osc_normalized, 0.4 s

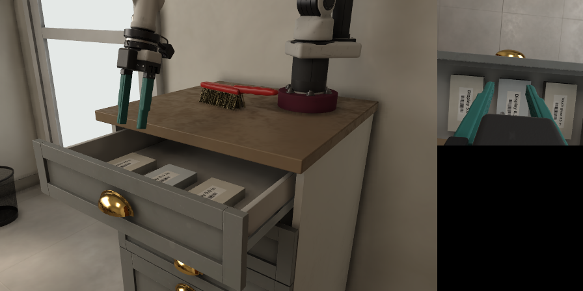R 274 -487 194, 18 -18 -97, -71 -70 0, 47. Camera 977 -431 393, -93 16 -34, 17 99 1

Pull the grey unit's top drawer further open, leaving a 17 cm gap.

[-0.026, 0.031, 0.146, 0.000, -0.004, 0.000, -0.99]
